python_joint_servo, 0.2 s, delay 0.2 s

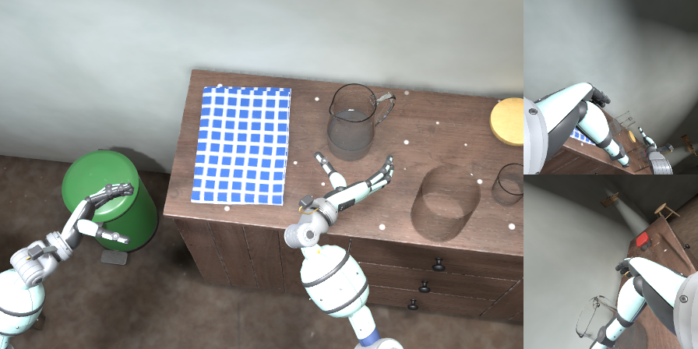R joints 60 33 -44 97 -14 -85 149, 738 -299 1033, 99 7 -13, 7 -100 -6, 96, tips 15 -30 112, 21 124 112, 4 125 114, -13 124 110. L joints 32 42 -5 126 69 -52 89, 533 160 1072, 18 -98 -4, -98 -18 4, 96, tips 15 12 123, 21 -106 124, 4 -106 125, -13 -107 122. Torso joints 259. Camera 86 -266 2473, 37 10 -92, 14 -99 -5
right.servo_j([1.039, 0.572, -0.763, 1.697, -0.242, -1.487, 2.593])
right.gripper.move(0.096)
right.move_thumb(0.015, -0.030, 0.112)
right.move_index(0.021, 0.124, 0.112)
right.move_middle(0.004, 0.125, 0.114)
right.move_ring(-0.013, 0.124, 0.110)
left.servo_j([0.553, 0.729, -0.084, 2.191, 1.213, -0.909, 1.558])
left.gripper.move(0.096)
left.move_thumb(0.015, 0.012, 0.123)
left.move_index(0.021, -0.106, 0.124)
left.move_middle(0.004, -0.106, 0.125)
left.move_ring(-0.013, -0.107, 0.122)
torso.move(0.259)

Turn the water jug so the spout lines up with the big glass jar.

right.servo_j([1.101, 0.362, -0.874, 1.312, -0.432, -1.476, 2.696])
right.move_thumb(0.015, -0.031, 0.112)
right.move_middle(0.004, 0.125, 0.113)
right.move_ring(-0.013, 0.125, 0.109)
left.servo_j([0.549, 0.729, -0.084, 2.193, 1.212, -0.907, 1.556])
torso.move(0.260)
